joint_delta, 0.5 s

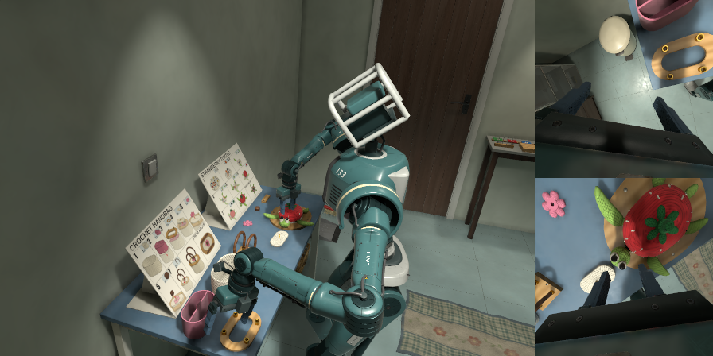R joints 80 84 -109 130 -112 69 94, 295 -341 107, 2 -2 -100, -70 -71 0, 50. L joints 31 78 -36 115 -116 80 -15, 426 417 189, 28 13 -95, -70 -65 -30, 110. Torso joints 421. Base. Camera 256 1146 1003, 8 -89 -45, -100 -10 2

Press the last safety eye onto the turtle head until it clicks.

R569697609578526610363500 L501500501501501502500500 T499
